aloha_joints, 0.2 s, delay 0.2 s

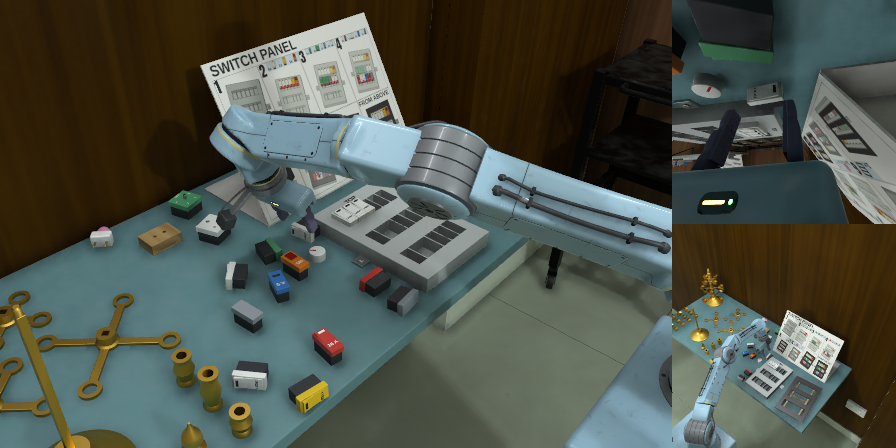R joints -30 72 -41 40 -12 93 66, 742 148 869, 3 -40 -92, 99 11 -1, 53. Torso joints 484. Camera 52 750 1475, 57 -60 -57, -73 -69 0
[-0.523, 1.265, -0.720, 0.695, -0.201, 1.619, 1.148, 0.73, 0.484]

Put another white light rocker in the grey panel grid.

[-0.550, 1.342, -0.774, 0.662, -0.262, 1.619, 1.202, 0.73, 0.484]
